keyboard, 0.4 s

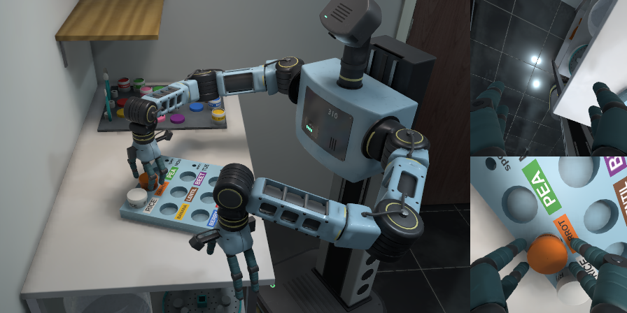R -234 791 997, 0 100 0, 69 0 -72, 56, tips 19 -36 131, 19 36 131, -19 36 131, -19 -36 131. L 10 727 614, 0 100 0, -48 0 88, 112, tips 19 66 131, 19 -66 131, -19 -66 131, -19 66 131. Base. Camera 1676, 1 58 81, 100 -2 0

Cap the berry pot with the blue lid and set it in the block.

R> r13 w3
